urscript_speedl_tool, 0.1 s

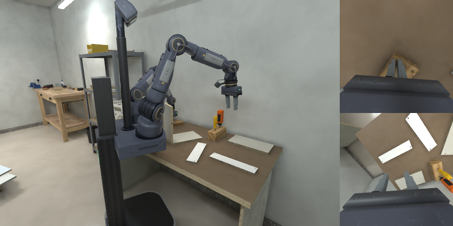R 352 240 953, 13 99 2, -42 4 91, 45. L 10 552 1593, 0 100 0, -86 0 51, 6. Base. Camera 597, 0 27 96, 100 1 0

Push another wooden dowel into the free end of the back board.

speedl(in_tool([-0.001, 0.003, 0.000, 0.00, 0.00, 0.00]), a=5) # right
rq_move(151) # right
speedl(in_tool([0.007, -0.020, -0.120, 0.00, 0.00, 0.00]), a=5) # left
rq_move(255) # left
set_base([0.000, 0.000, 0.00])
